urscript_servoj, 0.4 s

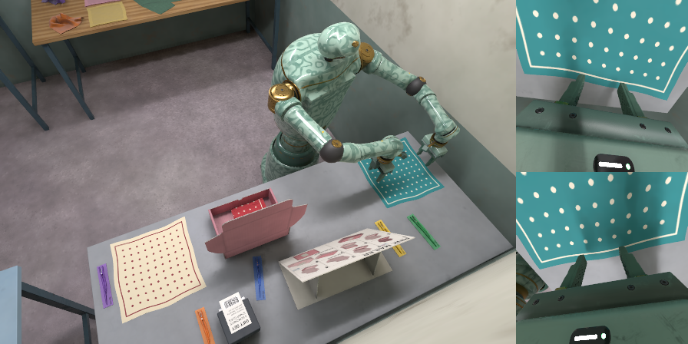R joints 97 5 -102 79 -119 92 -26, 501 24 845, 0 0 -100, 96 -29 0, 60. L joints 75 39 -64 77 107 -115 -38, 582 287 844, -1 -1 -100, -95 31 0, 60. Torso joints 266. Base. Camera 790 -892 2039, -44 33 -84, 60 80 1
servoj([1.6897, 0.0865, -1.7787, 1.3830, -2.0774, 1.6071, -0.4459]) # right
rq_move(117) # right
servoj([1.3040, 0.6844, -1.1119, 1.3371, 1.8755, -2.0077, -0.6560]) # left
rq_move(116) # left
set_torso([0.266])
set_base([0.000, 0.000, 0.0000])

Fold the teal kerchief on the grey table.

servoj([1.6536, 0.0782, -1.7929, 1.3609, -2.0932, 1.5738, -0.4380]) # right
servoj([1.2684, 0.6738, -1.1066, 1.3184, 1.8240, -1.9597, -0.6931]) # left
set_base([0.000, 0.000, -0.0001])
